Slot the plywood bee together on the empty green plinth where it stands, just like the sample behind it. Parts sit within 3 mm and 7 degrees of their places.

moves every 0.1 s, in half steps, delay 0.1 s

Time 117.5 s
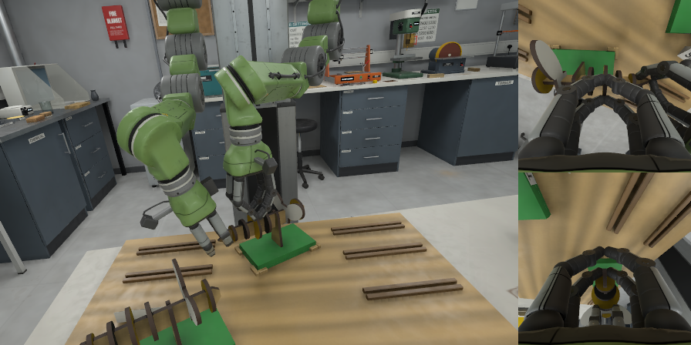C522 R470587371527595516452498588000t519494646i518507646m482509647r482491647e450521437 L489575381500600501413500451000t519505646i518495646m482495646r482505646e526511448

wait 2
L501502503t500478487i500533478m500532479r500468479
L501498503t500490494i500518489m500517490r500483490
Lt500504499i500499498m500499498r500501498
L501494503t500509501i500491500m500492501r500509501
L500470504r500508501
L498444508
L492440520i500497501
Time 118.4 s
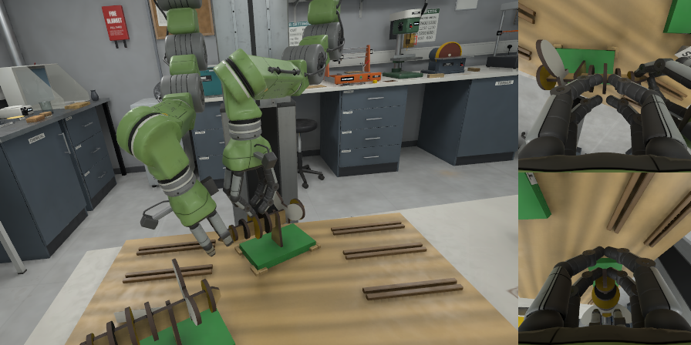C522 R470587370528595517452498588000t519494646i518507646m482509647r482491647e450521437 L489569381500600500413500451010t519513646i518487646m482488647r482512646e526509449

L486450531
L491470522
L497488510
hold
hold
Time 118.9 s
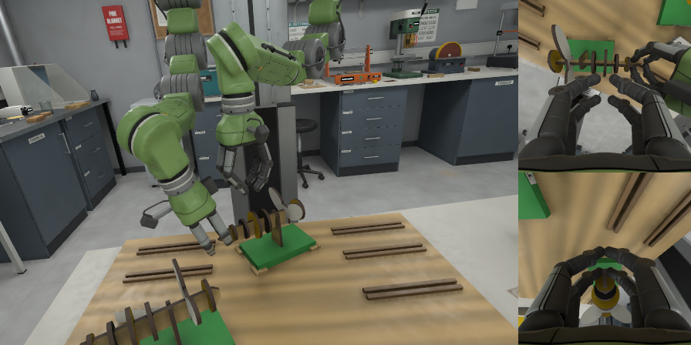C522 R470587371528595516452499588000t519494646i518507646m482509647r482491647e450521437 L487562386500600501413500451012t519514647i518486647m482487647r482513647e526507451

L502500501
hold
hold
hold
R502498505499500502500
hold
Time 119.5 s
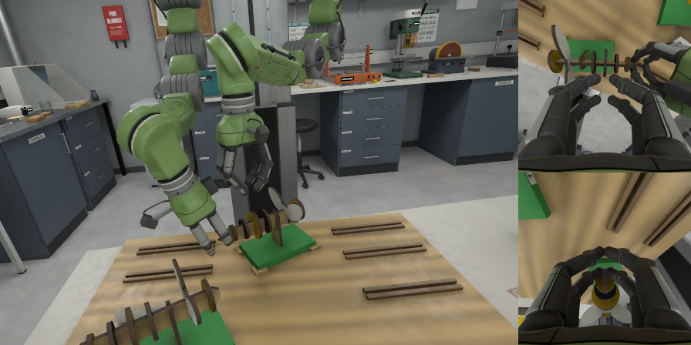C522 R470587371527595516453498588000t519494646i518507646m482509647r482491647e450521437 L487562385500600501413500451012t519514647i518486647m482487647r482513647e526507451

R501498503
hold
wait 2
Rt500499500i500500499m500496498r500503498 L531492514t500505500i500495500m500494500r500506500
Rt500487501i500512501m500509500r500490500 L561486525t500511500i500489500m500488500r500512500
Rt500474501i500526501m500524500r500477500 L582484533t500516500i500484500m500484500r500516500
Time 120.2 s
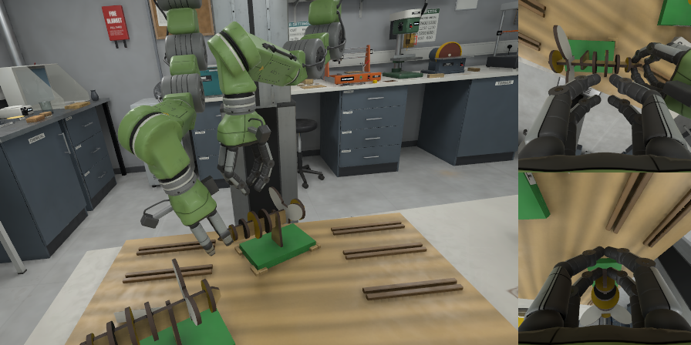C522 R470587371527595516452498588000t519493646i518507646m482509647r482490647e450521438 L491561387500600501413500451016t519516647i518485647m482485647r482515647e530508455

Rt500474500i500530501m500528500r500473500 L593482539t500518500i500482500m500482500r500518500
Rt500480499i500522500 L598480542500500500500t500515500i500484500m500484500r500516500
R500494500m500512499 L594480540t500509500e539510551
R495476497 L584484534e530520542
R489452494499500502500 L569488527r500502500e521514533
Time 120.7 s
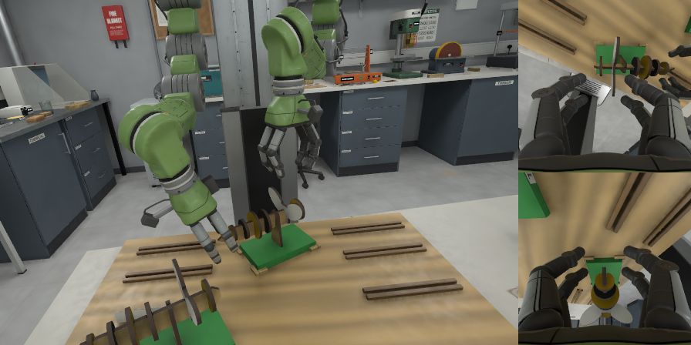C522 R470586371527595516452498588058t519463646i518537647m482537647r482463647e450522438 L515557397499600500413499451059t519538647i518463647m482463647r482537647e541510470

R486426493494500511500e498484495 L541492517e510500519
R483410494489500517500
R471408487485500524500
R457414478484500530500
R457432478485500528500 L501498503498500499500
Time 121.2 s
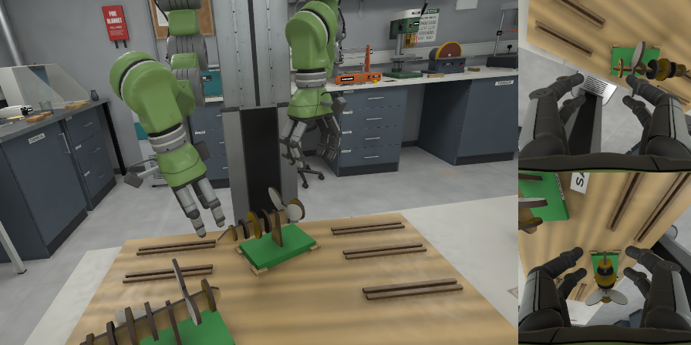C522 R464565367513599507453500588060t519462646i518538647m482538646r482462647e451515438 L522555400500600500413500451060t519538647i518462647m482462647r482538647e543510472

R464450482489500521500
R478472491
R492490498500500504500
Re503484504
Re502484505
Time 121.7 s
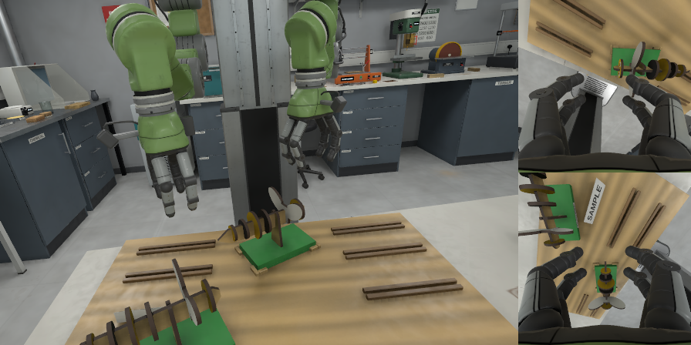C522 R457556363500600500453500588060t519462646i518538647m482538646r482462647e451512438 L523555400500600500413500451060t519538647i518462647m482462647r482538647e543510472

hold
hold
hold
hold
hold
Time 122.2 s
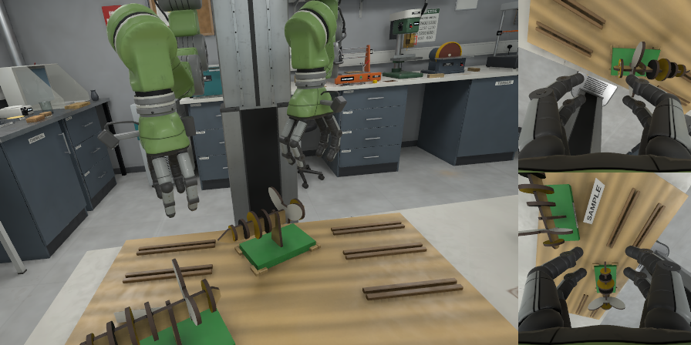C522 R457556363500600501453499588060t519462646i518538647m482538646r482462647e451511438 L523555400500600500413500451060t519538647i518462647m482462647r482538647e543510472

hold
hold
hold
hold
hold
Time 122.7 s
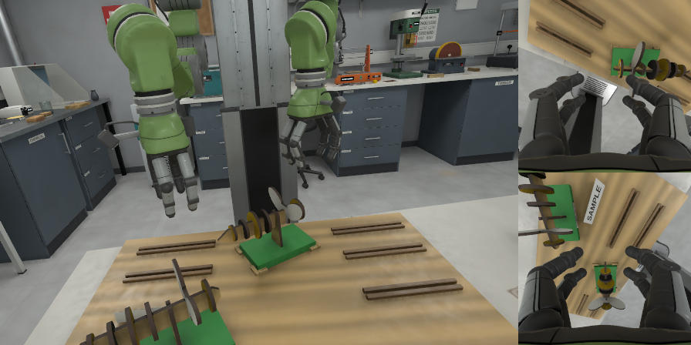C522 R457556363500600501453499588060t519462646i518538647m482538646r482462647e451511438 L523555400500600500413500451060t519538647i518462647m482462647r482538647e543510472

done
